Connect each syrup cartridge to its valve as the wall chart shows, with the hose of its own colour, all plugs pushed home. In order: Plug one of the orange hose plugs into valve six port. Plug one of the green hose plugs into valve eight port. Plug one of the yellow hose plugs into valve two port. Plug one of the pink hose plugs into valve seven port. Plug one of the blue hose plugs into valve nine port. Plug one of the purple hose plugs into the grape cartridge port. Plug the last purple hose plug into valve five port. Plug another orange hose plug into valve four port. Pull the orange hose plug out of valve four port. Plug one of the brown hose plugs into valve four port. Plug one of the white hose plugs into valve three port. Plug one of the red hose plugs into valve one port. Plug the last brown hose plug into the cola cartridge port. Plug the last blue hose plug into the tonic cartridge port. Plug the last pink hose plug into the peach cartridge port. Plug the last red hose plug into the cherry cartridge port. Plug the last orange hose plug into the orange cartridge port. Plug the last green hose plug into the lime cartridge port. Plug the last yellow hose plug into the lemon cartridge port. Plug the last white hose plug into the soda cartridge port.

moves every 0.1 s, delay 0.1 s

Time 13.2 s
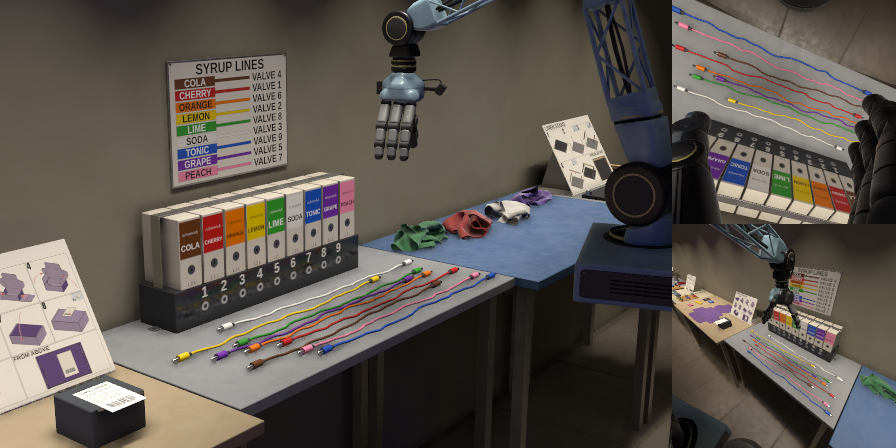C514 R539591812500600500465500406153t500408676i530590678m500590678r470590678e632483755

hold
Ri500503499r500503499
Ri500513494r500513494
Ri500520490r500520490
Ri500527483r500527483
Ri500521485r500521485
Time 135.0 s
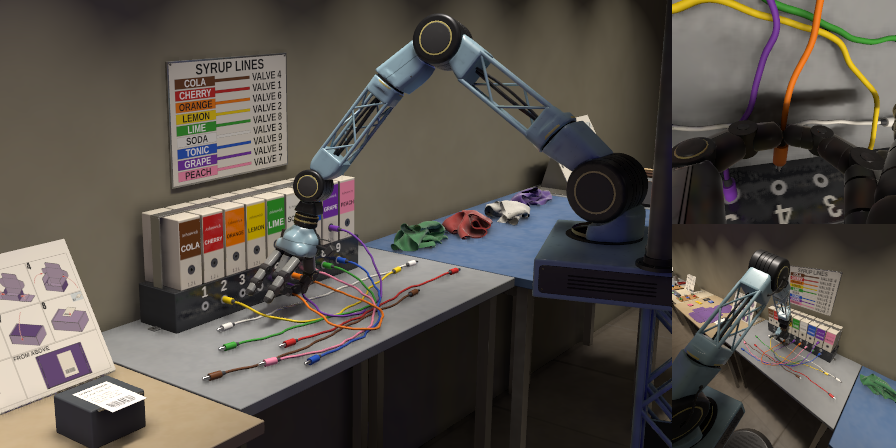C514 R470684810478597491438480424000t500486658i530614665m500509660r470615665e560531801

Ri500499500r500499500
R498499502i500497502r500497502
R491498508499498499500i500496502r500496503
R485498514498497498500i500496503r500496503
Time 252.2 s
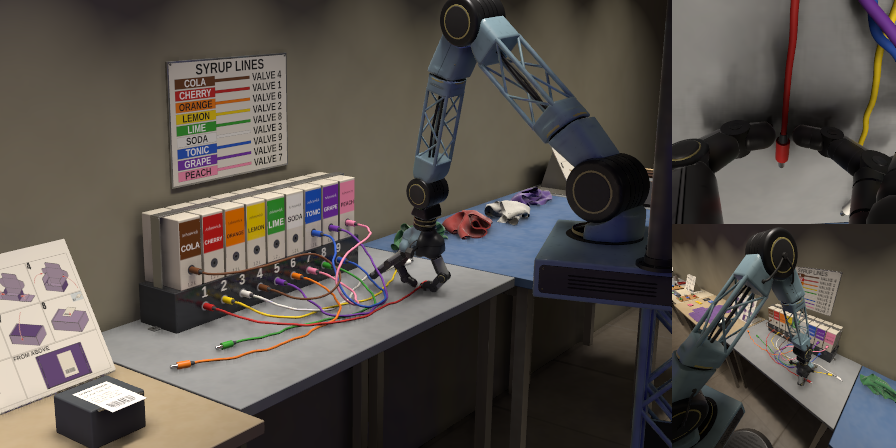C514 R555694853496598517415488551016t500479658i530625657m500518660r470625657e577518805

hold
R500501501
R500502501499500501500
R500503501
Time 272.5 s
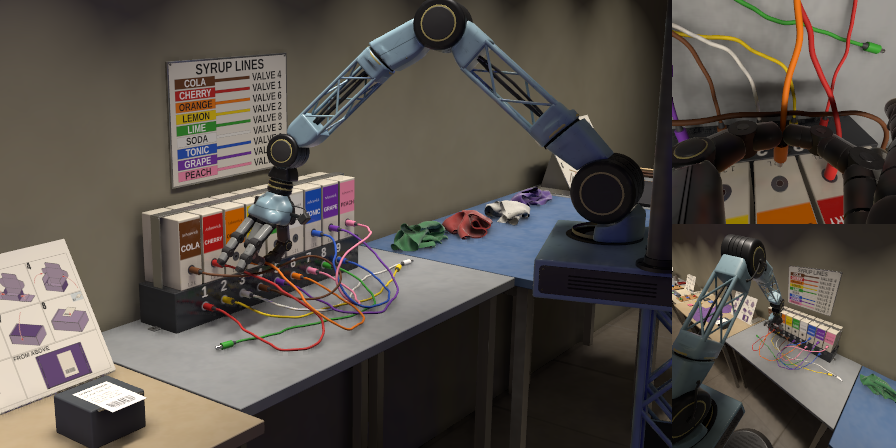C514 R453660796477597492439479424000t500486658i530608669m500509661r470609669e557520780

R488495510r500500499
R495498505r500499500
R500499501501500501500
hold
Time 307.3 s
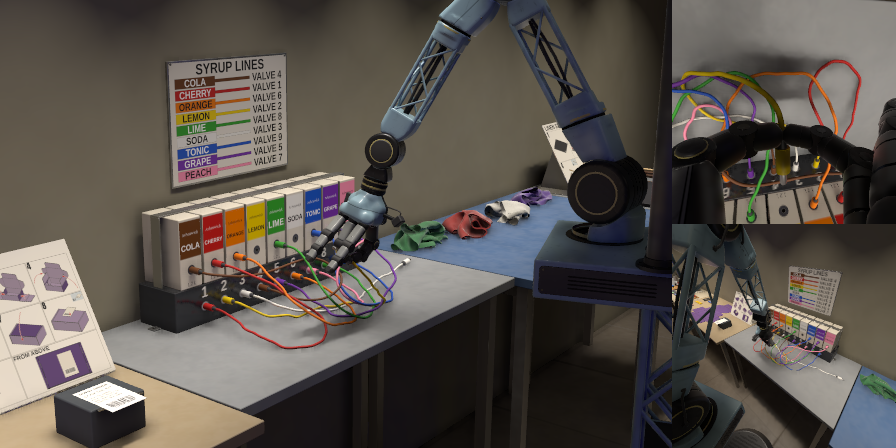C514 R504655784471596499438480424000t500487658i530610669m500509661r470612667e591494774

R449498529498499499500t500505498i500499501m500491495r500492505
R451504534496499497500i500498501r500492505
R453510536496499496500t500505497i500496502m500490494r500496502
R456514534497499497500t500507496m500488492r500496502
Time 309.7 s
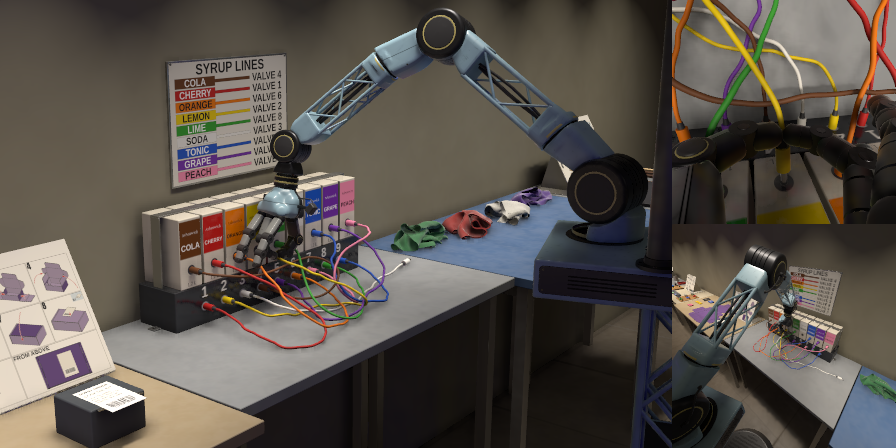C514 R461662814486598485436479426000t500486658i530594676m500508661r470595676e562527798

R495503503
R494504503
R495503502
R497500502501499502500
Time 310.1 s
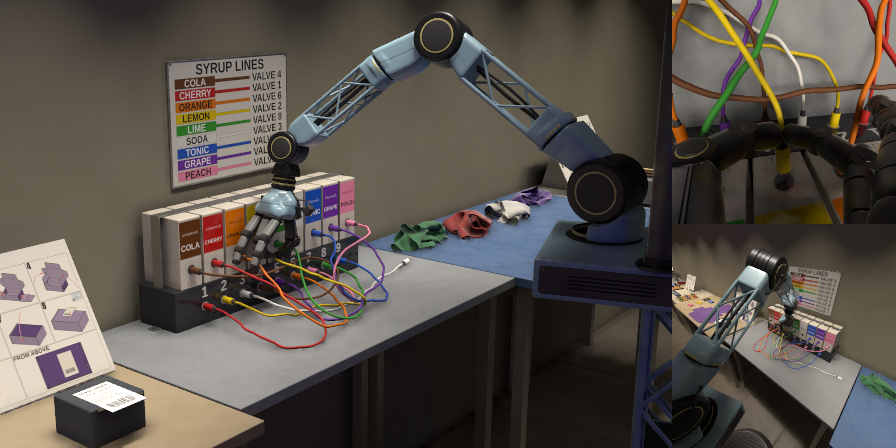C514 R459663815486598485436479426000t500486658i530594676m500508661r470595676e560529799

R499497501503498504500
R500494501504498505500m500490494
R499493501505498506500t500507496m500488493
R498494502504498506500t500508495m500486492
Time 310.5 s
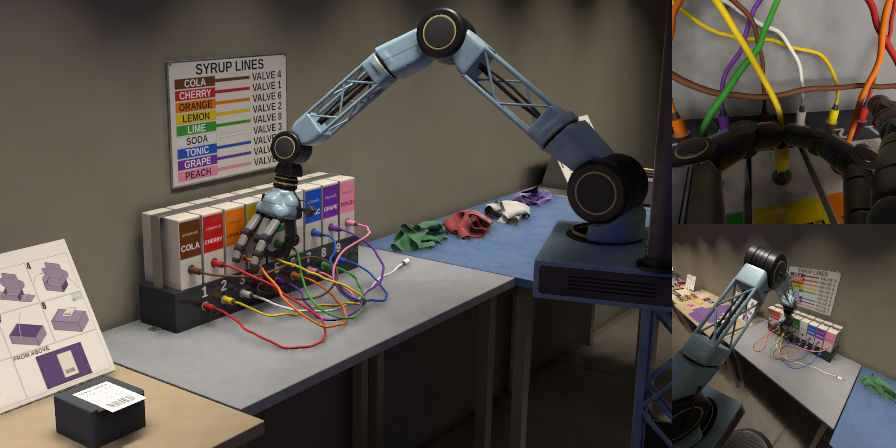C514 R459662815481598489439479424000t500486658i530594676m500508661r470595676e562527798

R499494502504498505500i500501499m500488493r500501500
R499496502503498503500t500505497i500505497m500492495r500505498
Rt500504498i500511495m500494496r500510495
Ri500513493r500513493
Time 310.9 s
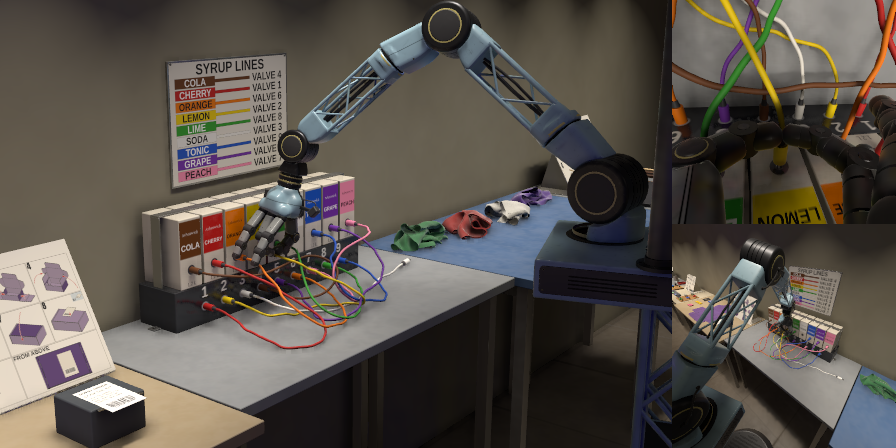C514 R459661815476597493442480421000t500486658i530597675m500508661r470598675e564524797

Ri500512493r500512493
Ri500509494r500509494
R496498503i500507496r500507496
R494498505i500505497r500505497
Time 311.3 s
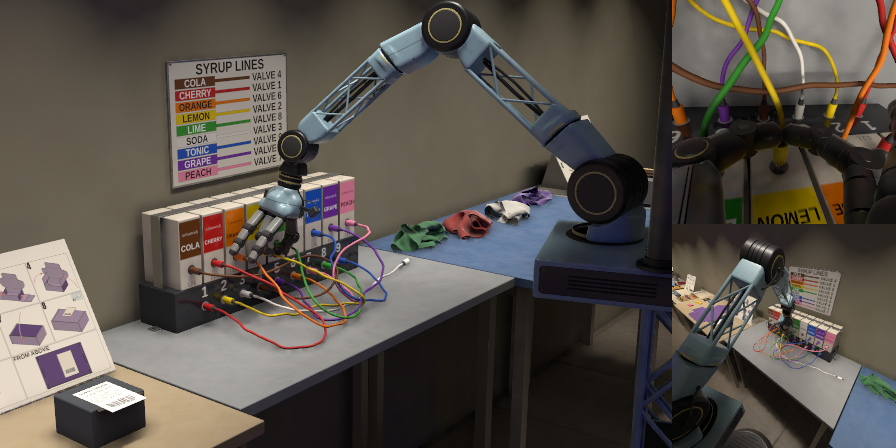C514 R459661815476597493442480421000t500486658i530612667m500508661r470612667e564524797

R493498505i500503498r500503498
R494499505r500504497
R494498505t500505497m500492495
R493498506m500491495r500505496
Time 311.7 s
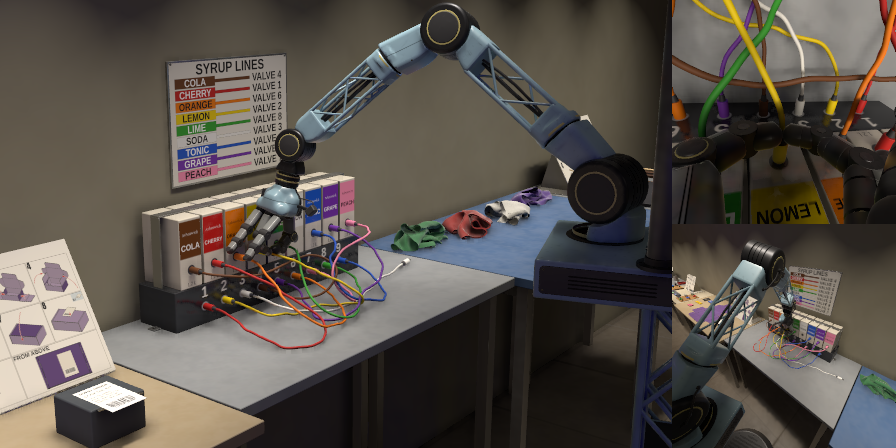C514 R457660817476597493442480421000t500486659i530616664m500509661r470615665e563525797

R492499506t500506497i500499501m500490495
R493499506t500507496i500498501m500489494r500501499
R493497506
R492497507t500508495i500498501m500488493r500500499
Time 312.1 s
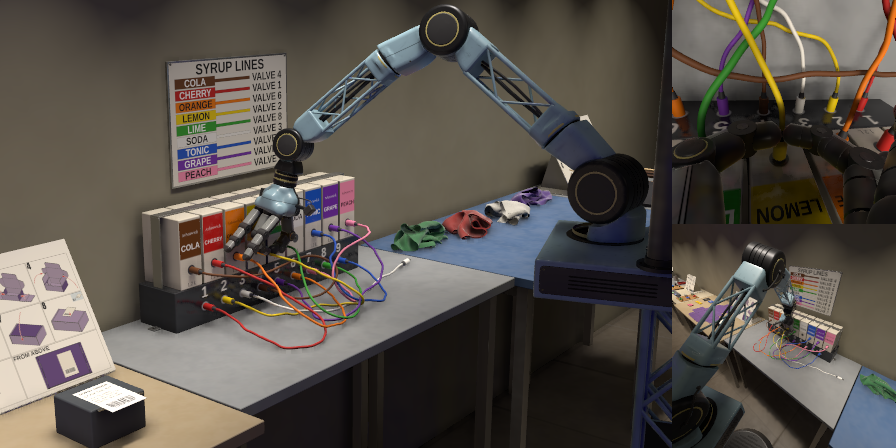C514 R456660817476597492442480421001t500485659i530614665m500509661r470617664e563526797

R491497507
R493499505t500509494i500498502m500486492r500502498
R493498505
Rt500510494i500497502m500485491r500504497
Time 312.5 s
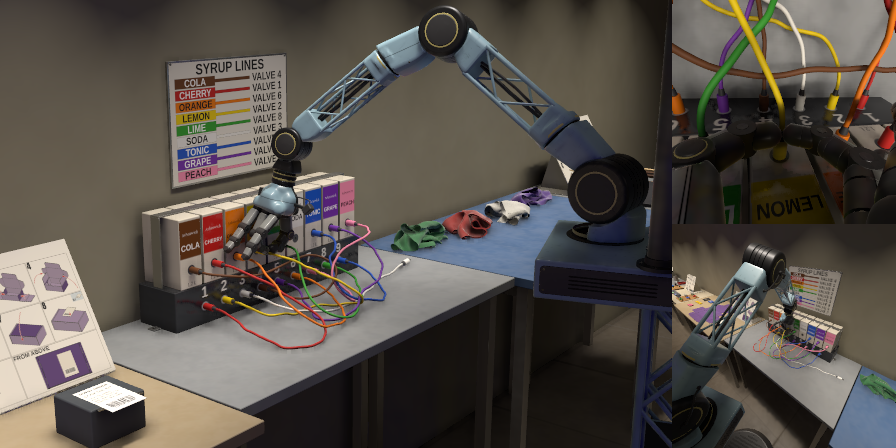C514 R455660818476597492442480421001t500485659i530613666m500509661r470612667e562526798

hold
Rt500511493i500498501m500483490r500503497
R499501501500500500500i500499501r500503497
R499500500t500507495i500503498m500489493r500505496
R500499500500499501500t500500497i500510493m500501496r500510492
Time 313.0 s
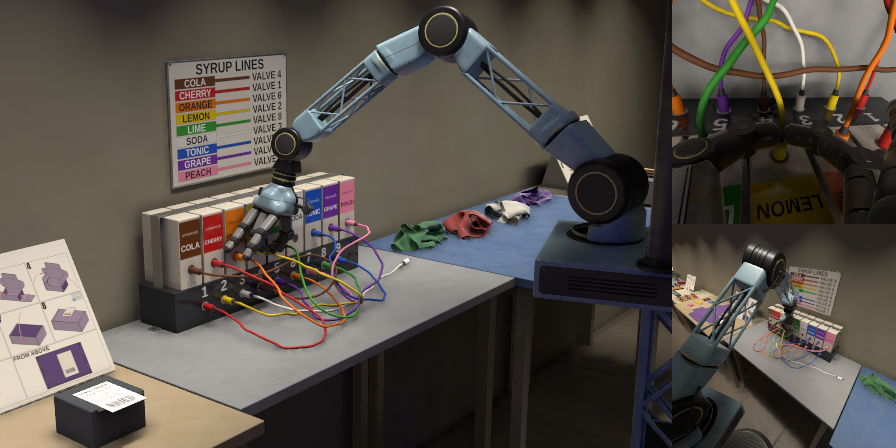C514 R455660818476597492441480422001t500485659i530610668m500509661r470612668e562526798

Rt500495499i500514489m500509499r500508494
Rt500494499m500510499r500506495
Rt500494500m500509501r500505496
Rt500495500m500504500r500505496
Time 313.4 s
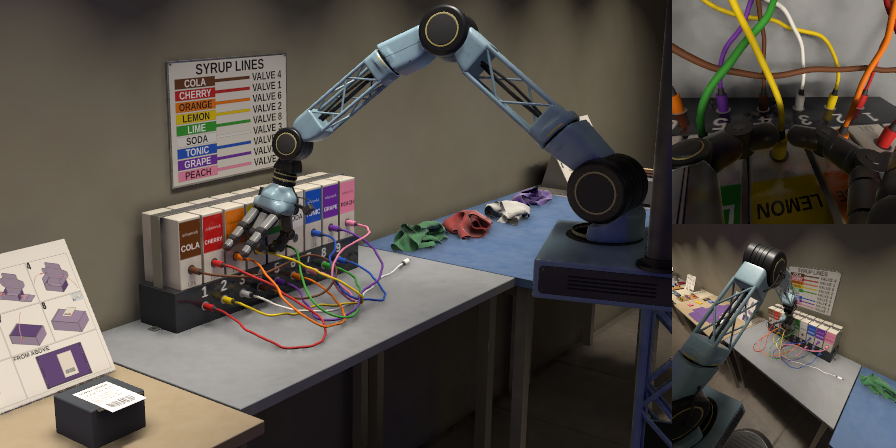C514 R455660818476597492442479421010t500482658i530622659m500515660r470618663e563526798

R501497500i500501499m500501500
R506487496t500499500r500504496
R513476491500501500500t500501500r500503497
R530472491501505500500
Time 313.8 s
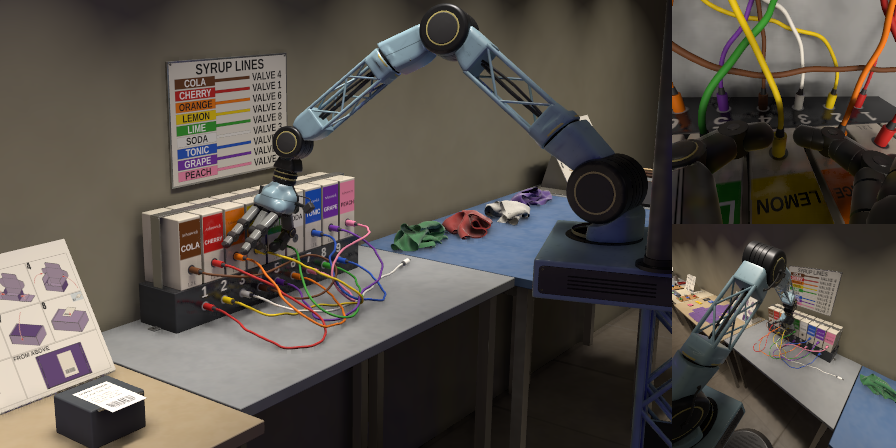C514 R456658817476597492442479421018t500478657i530624657m500519660r470622659e564524797

R544477496501509499500
R550487514500515499500
R550496533500520498500
R549501544500522498500
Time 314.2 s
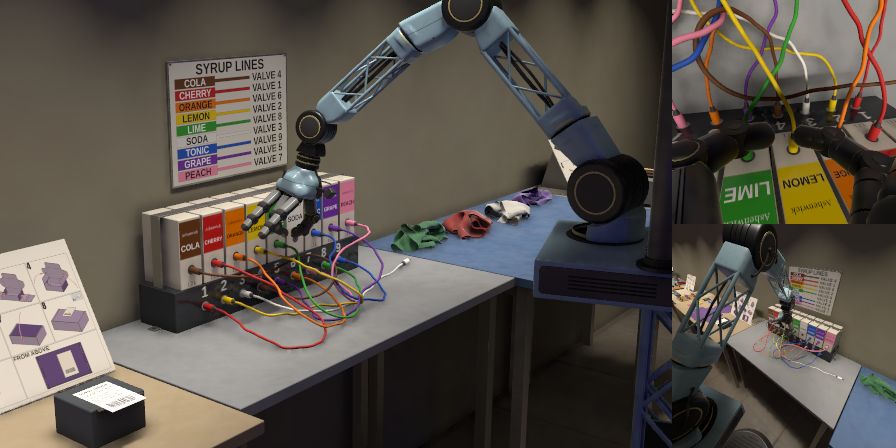C514 R472648817475597497432480429017t500479657i530624657m500519660r470625657e576510791

R548501544501522498500
R550500542501523498500
R550500541501523498500
R551501540500522497500
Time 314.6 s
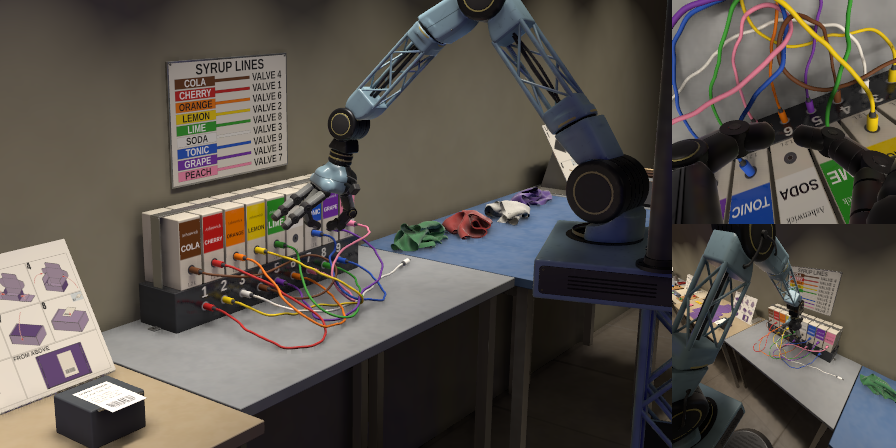C514 R493648836477597505413482455017t500479657i530624657m500519660r470625657e585504790

R551501539500522497500
R551501539501522498500
R551500540501522498500
R550500542500523497500
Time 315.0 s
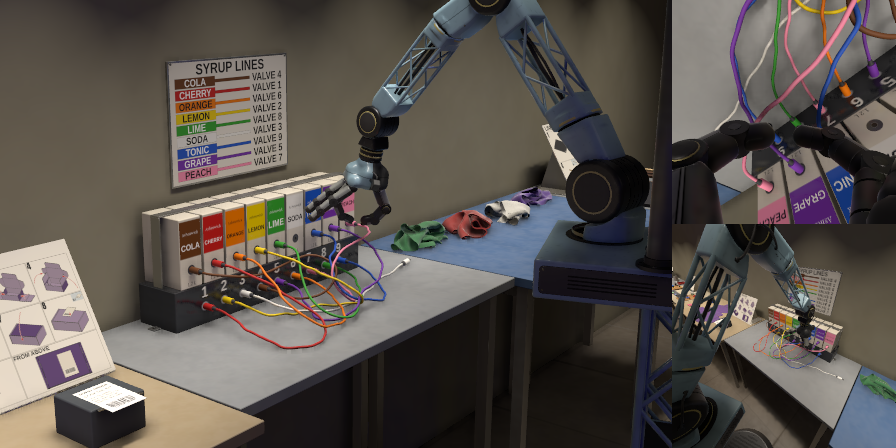C514 R515649852482598512402484486017t500479657i530624657m500519660r470625657e590501790

R548501543500523497500
R546501545500523498500
R545500546500523498500
R544500549500522498500
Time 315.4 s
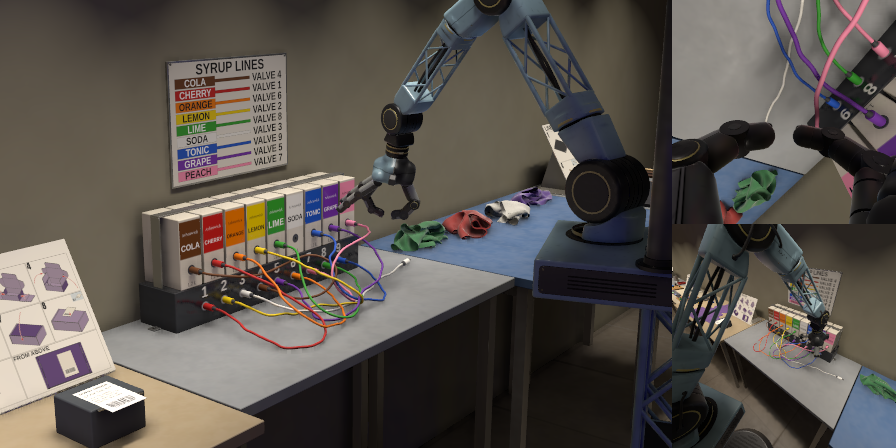C514 R536649871489598516403486520017t500479657i530624657m500519660r470625657e593501793

R541502549500523498500
R540511546499523498500
R537523541499523498500
R527541532500521498500
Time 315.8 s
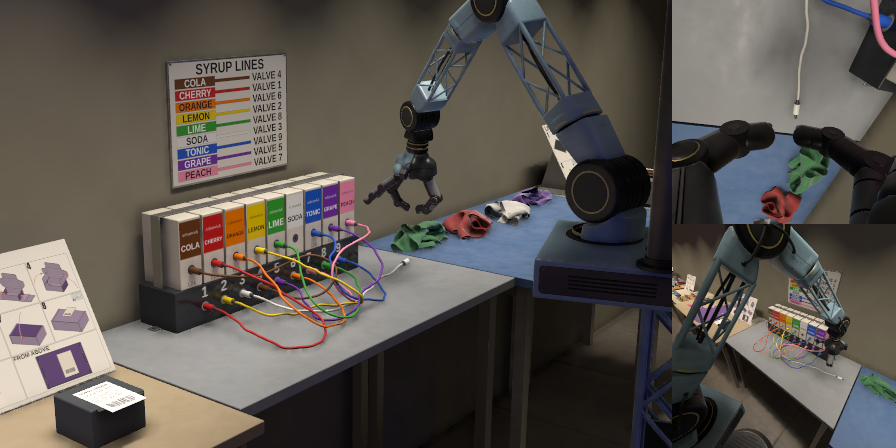C514 R554650891497598517415489551017t500479657i530624657m500519660r470625657e593506801

R513553523500518498500e471538527
R492553524500513499500e467544527
R476545529501507499500
R472531527501503500500
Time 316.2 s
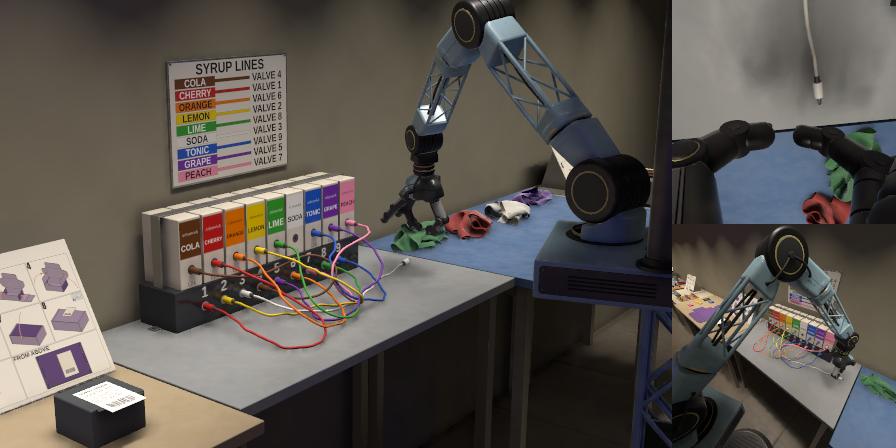C514 R560670903504599515432491572017t500479657i530624657m500519660r470625657e582521813

R474518519
R484506510
R494502503
hold
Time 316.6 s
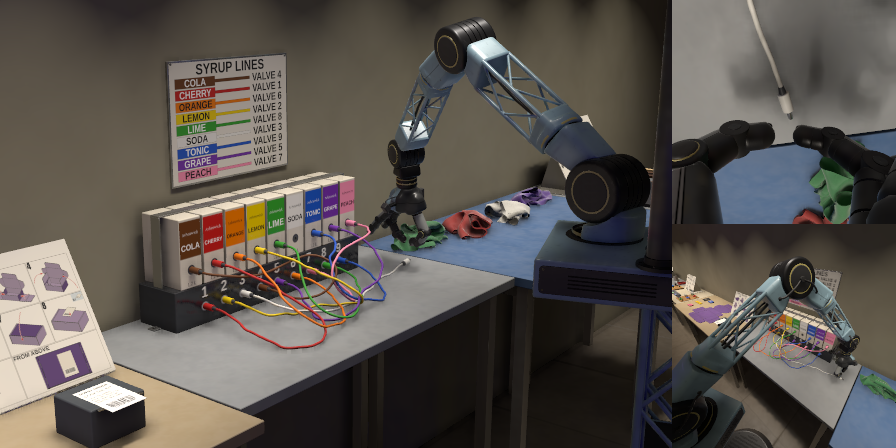C514 R551679912505599515434492575017t500479657i530624657m500519660r470625657e575534820

hold
R498506497500495500500
R496514495501491501500
R495520493501488501500
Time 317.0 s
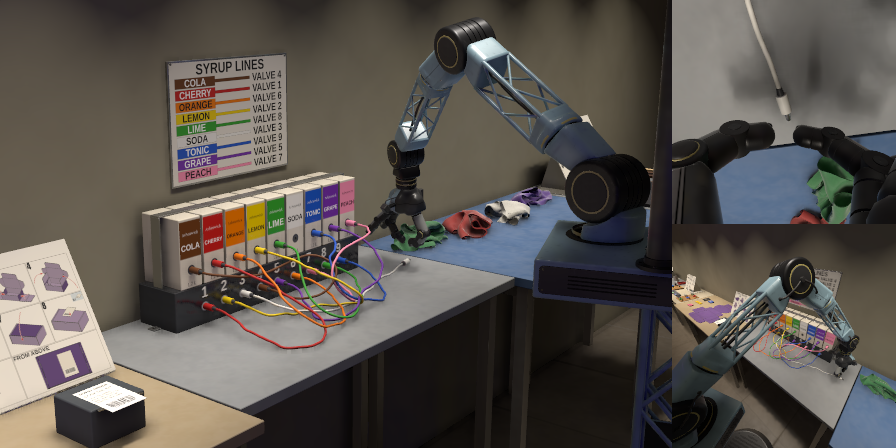C514 R550680912504599516432491573017t500479657i530624657m500519660r470625657e575534820

R494521492500486502500
R494522491500485502500
R495521492501486502500
R495516494501489502500
